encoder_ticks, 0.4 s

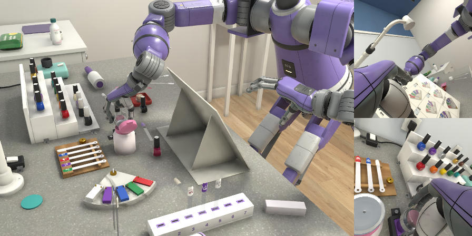R joints 121 32 -106 86 56 -88 114, 619 -206 61, -1 -1 -100, 58 -81 0, 47, tips 15 15 125, 24 77 125, 7 78 126, -10 41 59. L joints 31 51 16 118 127 -74 -51, 385 192 209, 5 -69 -73, -22 70 -68, 96, tips 15 12 123, 21 -106 124, 4 -106 125, -13 -107 122. Torso joints 347. Base. Camera 1066 690 613, -53 -70 -48, -80 60 1
3425,2411,843,3022,2680,1050,3344,47,15,15,125,24,77,125,7,78,126,-10,41,59,2402,2626,2225,3386,3498,1205,1469,96,15,12,123,21,-106,124,4,-106,125,-13,-107,122,347,0,0,2048

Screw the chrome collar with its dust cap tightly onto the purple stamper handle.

3453,2580,803,3141,2647,1435,2854,48,15,15,124,24,77,125,7,78,126,-10,40,66,2401,2626,2223,3385,3496,1204,1467,96,15,12,123,21,-106,124,4,-106,125,-13,-107,122,348,0,0,2048
